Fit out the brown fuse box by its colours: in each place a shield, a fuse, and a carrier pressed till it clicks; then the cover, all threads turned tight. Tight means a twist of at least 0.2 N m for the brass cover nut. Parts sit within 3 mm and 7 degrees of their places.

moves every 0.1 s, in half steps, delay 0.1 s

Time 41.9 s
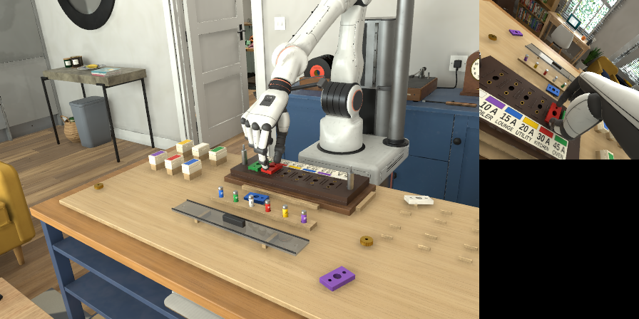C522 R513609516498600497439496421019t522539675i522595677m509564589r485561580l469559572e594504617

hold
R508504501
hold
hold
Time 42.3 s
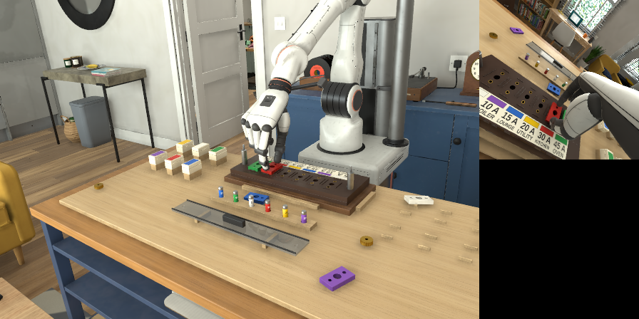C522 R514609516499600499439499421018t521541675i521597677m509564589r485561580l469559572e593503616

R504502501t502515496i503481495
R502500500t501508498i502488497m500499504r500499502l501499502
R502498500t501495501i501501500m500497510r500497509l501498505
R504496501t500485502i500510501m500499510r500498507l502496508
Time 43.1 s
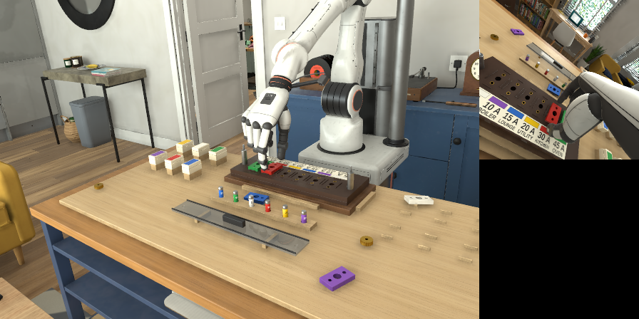C522 R514606516500600500439500421039t521525677i521608678m509562602r486557593l469556584e594504617

R500468500
R500464500l501500501
R500476500
hold
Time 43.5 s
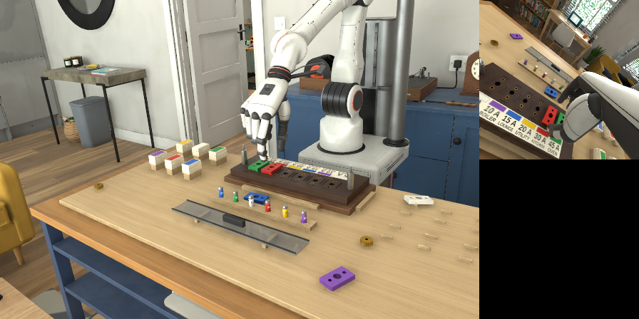C522 R514600516500600500439500421039t521525677i521609678m509562605r486557594l470556585e596504619

hold
hold
hold
R498500502
hold
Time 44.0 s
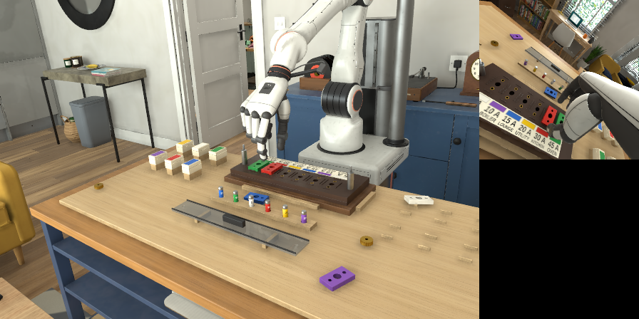C522 R514600516500600500439500421039t521525677i521609678m509562605r486557594l470556585e596504618

R498500500
hold
R500500500
hold
R500500500500504500500t500496500i500504500
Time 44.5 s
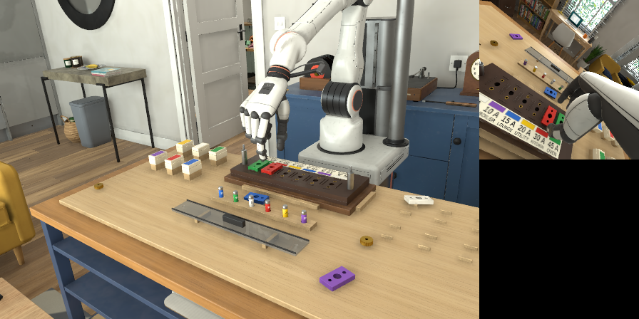C522 R514600516500600500439500421039t521525677i521609678m509562605r486557594l470556585e595504618

R497502495500508500500
R493502491500516500500
R490504484500526500500
R491504480500532500500
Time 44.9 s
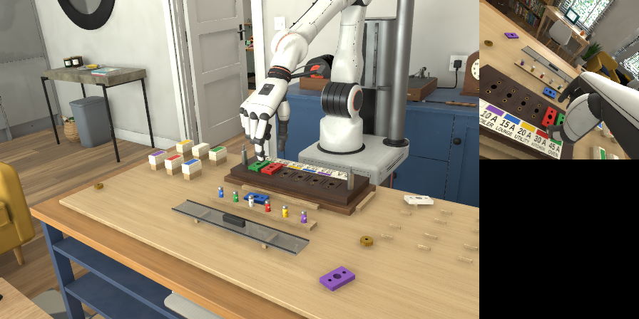C522 R513601514501600500432500427045t521521677i521612678m509562605r486557594l470556585e593504617

R489504478502536502500
R487504478500538502500
R485504478500538502500
R485504478500538502500
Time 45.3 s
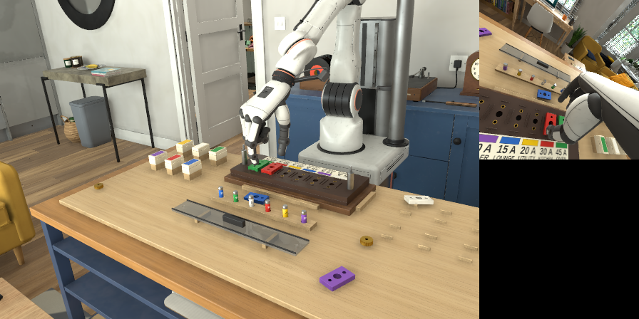C522 R510602509501600500413500451045t521521677i521612678m509562605r486557594l470556585e587502612

R487504476500538502500
R489504476500538500500
R489504476500536500500
R487506478500536500500
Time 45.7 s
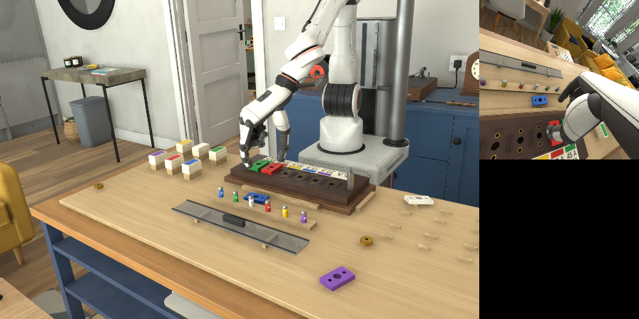C522 R508603504501600499403500475045t521521677i521612678m509562605r486557594l470556585e581501602

R487506478502536500500
R489506478502536500500
R489506478500538502500
R489508478500538500500
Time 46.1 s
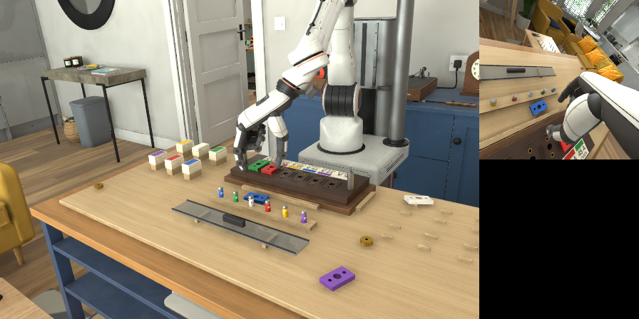C522 R505604499500600500400500503045t521521677i521612678m509562605r486557594l470556585e576502590

R489508480500536500500
R487514480500536500500
R487520478500536500500
R489526478500534500500
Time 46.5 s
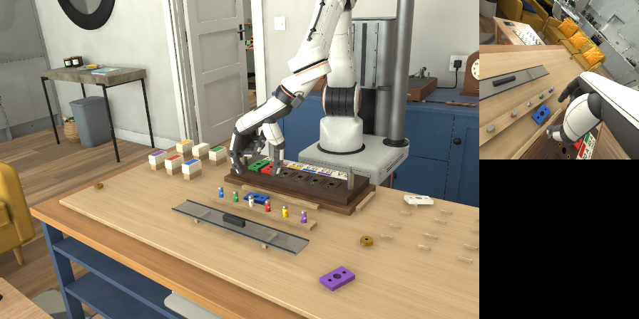C522 R502607494500600500405500531045t521521677i521612678m509562605r486557594l470556585e570506577

R491528480500532500500
R492528487500526500500
R495528493500514500500
R496520497
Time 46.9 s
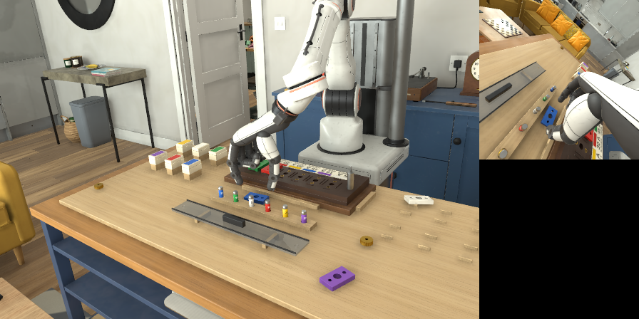C522 R500614490500600500414500551045t521521677i521612678m509562605r486557594l470556585e566510566

R498508502500500500500
R500500502
hold
hold
hold
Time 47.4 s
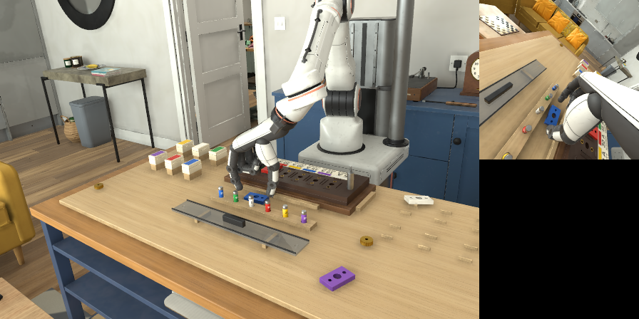C522 R500616489500600500414500552045t521521677i521612678m509562605r486557594l470556585e566511565

hold
R501496504
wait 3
R503508505
R507518507
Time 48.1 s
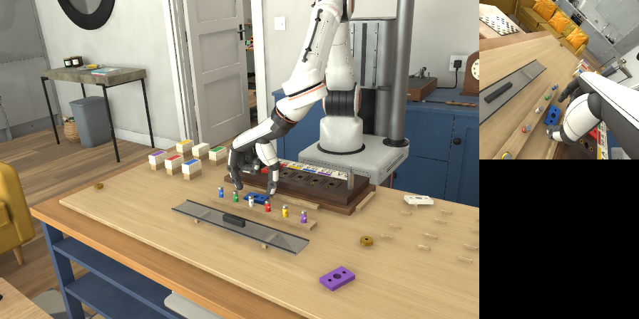C522 R500616490500600500414500552045t521521677i521612678m509562605r486557594l470556585e566511565

R505520507500498500500
R501518504
R500510502
hold
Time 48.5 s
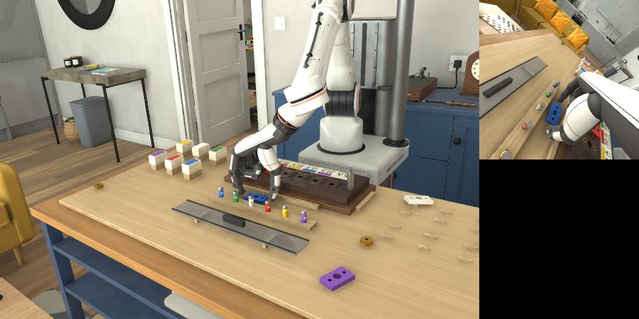C522 R501620490500600500414500551045t521521677i521612678m509562605r486557594l470556585e566511565

hold
Rt500508500i500495500
Rt500513500i500489500
Rt500513500i500488500
Rt500511500i500488500
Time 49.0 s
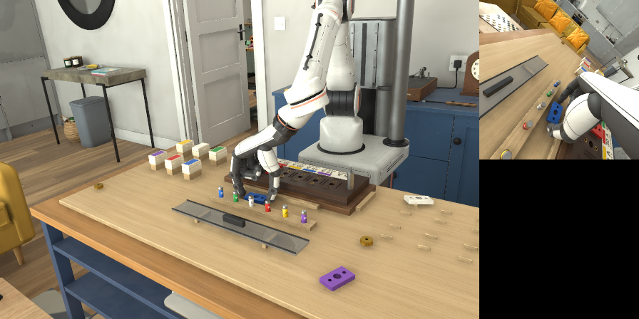C522 R501620490500600500414500551032t521530677i521605678m509562605r486557594l470556585e566511565

Rt501503499i501496499r500500499l500500499
Rt501512497i502487497m500500496r500500496l500500497
Rt502522494i503478494m500499495l501500496
Rt501524494i502478495m500500495r500500496l501501496
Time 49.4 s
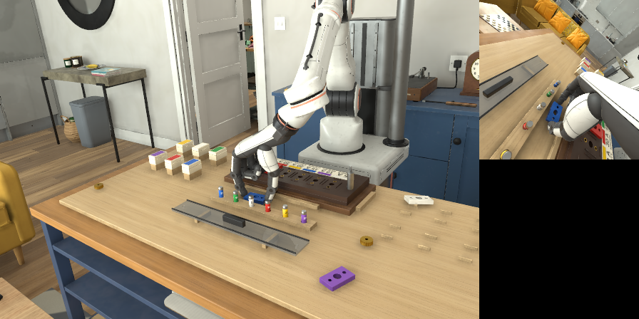C522 R501620490500600500414500551030t521531677i522603678m509562603r486557592l470556583e566511565

Rt501520496i501482497m500500495r500500496l501501496
Rt501511498i501489498m500500496r500500496l501501497
Rt501512498i501488498m500500496r500501496l500501497
R501508504t502513497m500500496r500501496l500501497
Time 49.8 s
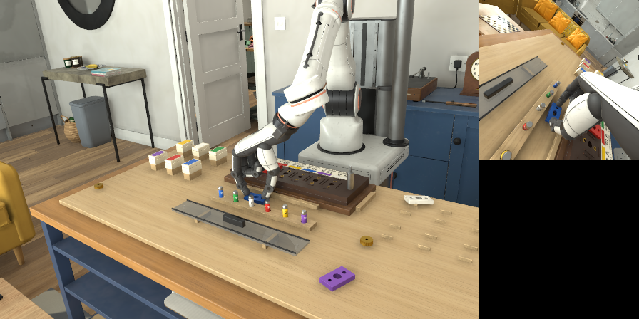C522 R501619490500600500414500551018t521539675i522595677m509562597r486557587l470557578e566511565

Rt502514497i502487497m500501496r500501496l500501497
Rt502515496i502486496m500501497r500501497
R501506504t502516496i502485496m500501497r500502498l500501498
R501504504
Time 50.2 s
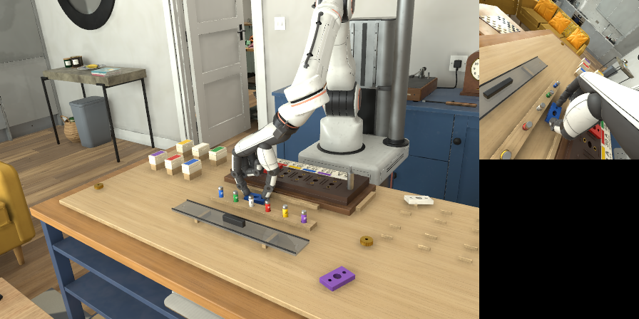C522 R501619490499600500414500551019t522539675i523595677m509563592r486558582l470558574e566511565

R502502502t502518495i502483495m500501498r499502498
R502500502
hold
R500498502
R500496502
